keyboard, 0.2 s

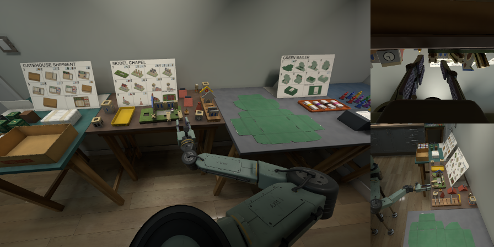R -18 473 522, -18 0 98, -98 0 -18, 38. Base. Head -5 43. Camera 1350, 0 68 73, 100 0 0

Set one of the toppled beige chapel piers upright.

> a1 f2
